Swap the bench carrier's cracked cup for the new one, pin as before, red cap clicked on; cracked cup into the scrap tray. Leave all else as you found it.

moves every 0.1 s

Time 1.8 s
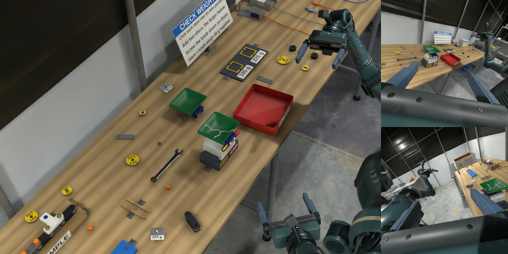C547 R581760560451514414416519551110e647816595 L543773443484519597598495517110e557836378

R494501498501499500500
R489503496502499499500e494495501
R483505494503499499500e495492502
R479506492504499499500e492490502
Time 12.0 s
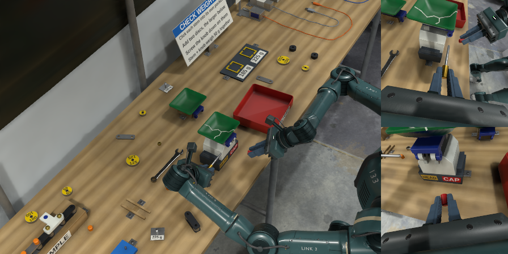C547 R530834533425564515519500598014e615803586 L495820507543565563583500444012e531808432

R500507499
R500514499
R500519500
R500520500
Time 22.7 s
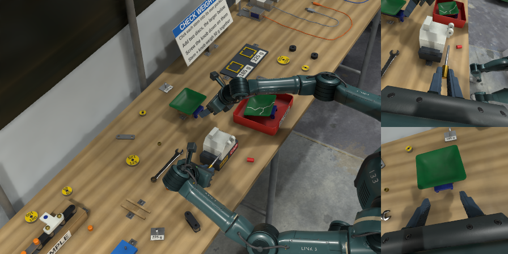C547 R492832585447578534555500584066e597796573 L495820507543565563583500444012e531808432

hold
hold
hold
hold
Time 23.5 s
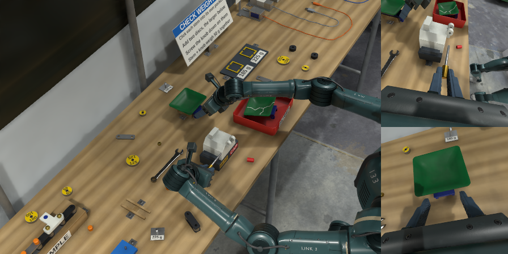C547 R488836588448578535555500584066e593797567 L495820507543565563583500444012e531808432

R487513509
R492509506
R496504503
hold
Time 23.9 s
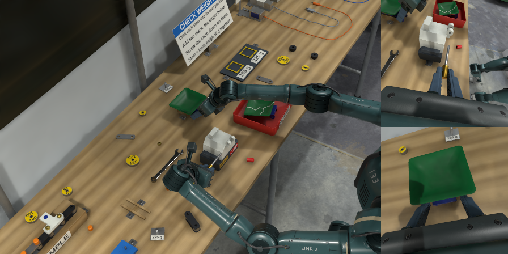C547 R485839591448578535555500584066e588797560 L495820507543565563583500444012e531808432

hold
hold
R500500500500500500460
R500500500500500500460
R500500500500500500460
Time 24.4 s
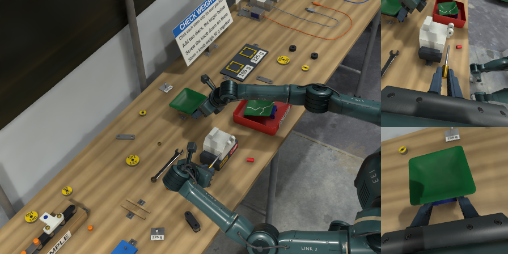C547 R485839590448578535555500584050e588797560 L495820507543565563583500444012e531808432

R500500500500500500460
R500500500500500500490
R500500500500500500490
R500497500500500500490
R500491500
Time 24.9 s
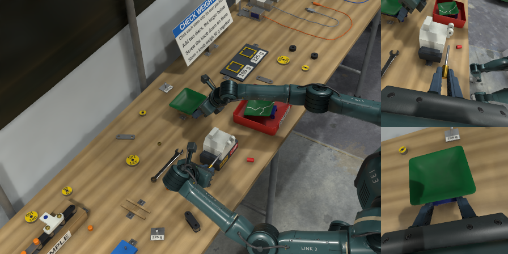C547 R485839591448578535555500584049e588797560 L495820507543565563583500444012e531808432

R501481499
R502471496
R504466488
R508465477
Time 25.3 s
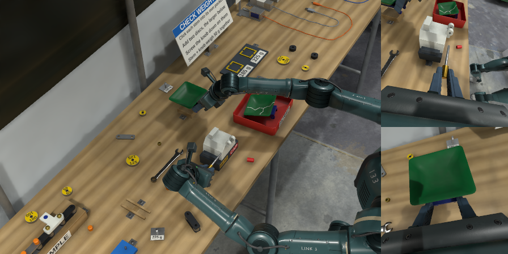C547 R486828588448578535555500584049e589792563 L495820507543564563583500444012e531808432

R513466468
R515469464
R515471461
R515475459
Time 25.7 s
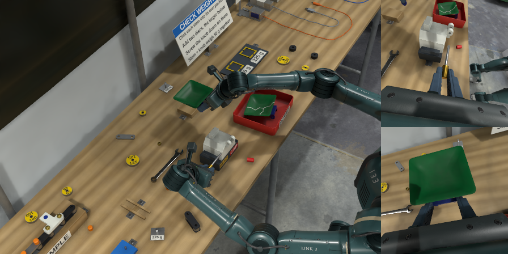C547 R492814573448578535555499584049e593787568 L495820507543564563583500444012e531808432

R517479457
R517485455
R518491453
R518496451
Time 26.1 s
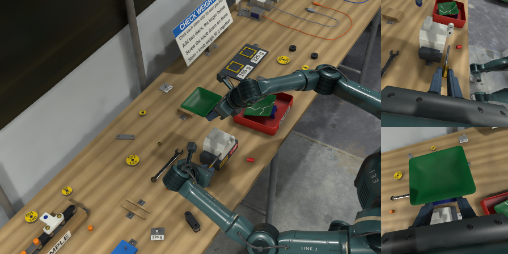C547 R500808554447578535555500584049e594784569 L495820507543564563583500444012e531808432

R519500456
R520503461
R518506471
R514506483
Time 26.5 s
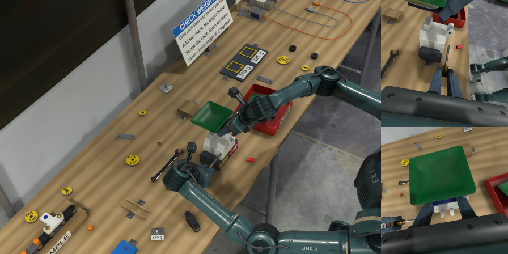C547 R509808538447578535555500584049e593784567 L495820507543564563583500444012e531808432

R509505492
hold
hold
hold
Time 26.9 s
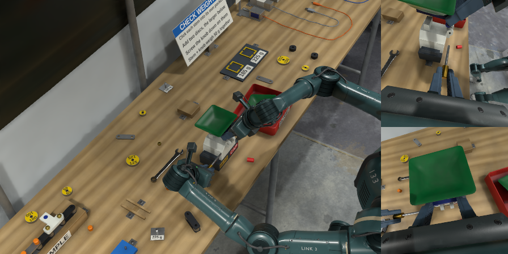C547 R511810536448578535555500584049e593785567 L495820507543565563583500444012e531808432

R503503498
R505506495
R505509496
R502511498
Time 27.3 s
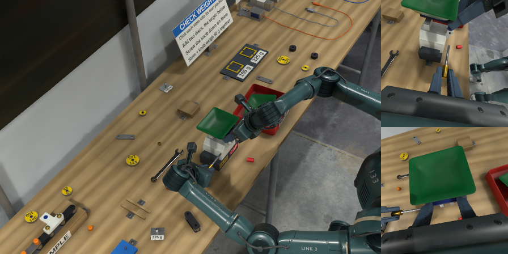C547 R512812535448578535555500584049e593786568 L495820507543565563583500444012e531808432

R501511500
R500510500
R500508500500500501500
R500506500
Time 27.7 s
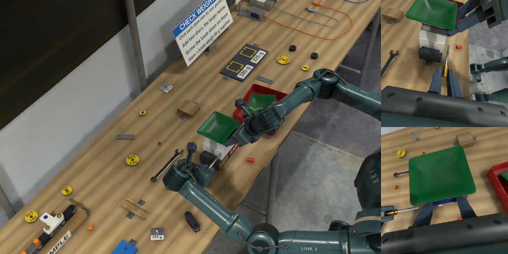C547 R513816534447578535555500584049e593789568 L495820507543565563583500444012e531808432

hold
R500503500
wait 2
R500503500500500499515
hold
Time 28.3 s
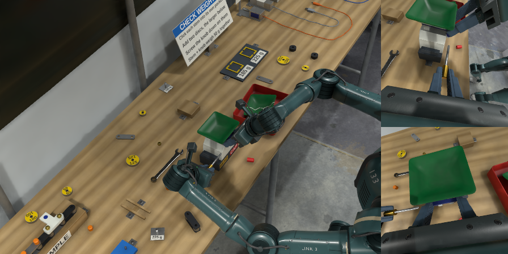C547 R513817534447577535555500584051e593789568 L496820507543565563583500444012e531808432

hold
hold
R503499498
R507497495
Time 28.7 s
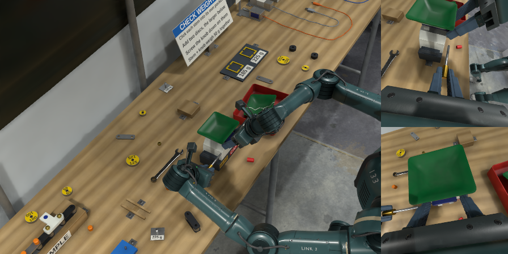C547 R513817534447578535555499584064e593789568 L495820507543565563583500444012e531808432

R515496492500498501500
R523496489500495502500
R524501492501491504494
R519509499503488506500
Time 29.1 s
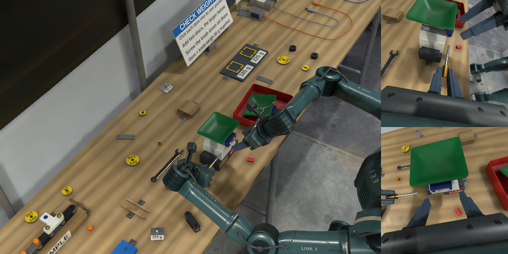C547 R521816530442575531548501588060e597790573 L496820507543564563583500444012e531808432

R515515504503485507495 L501500502
R514516504503484507500 L503500505
R514518504503485507494 L506500509
R512523503503487506500 L508500513
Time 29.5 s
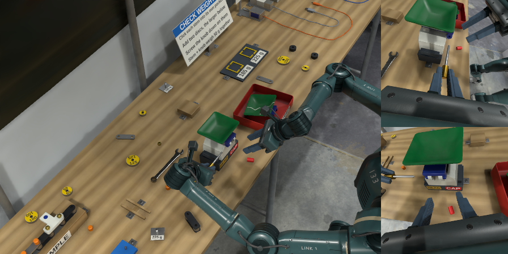C547 R528823532428567520527501596049e609796584 L497820509543565563583500444012e531808433

R508524502502491504497 L508500513
R504520501 L507500510
R501512500500499500500 L505500506
R500505500 L502500503
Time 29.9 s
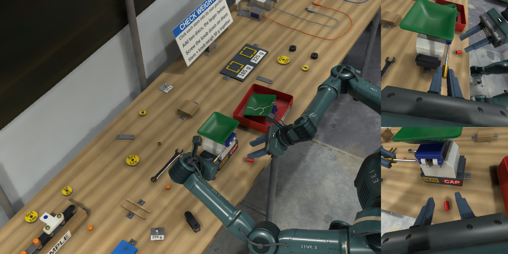C547 R530831533425564515519500598046e614801587 L500820513543565563583500444012e532809435

hold
hold
hold
R500503500500500500497 L501500502
R500507499500500500488 L502499505
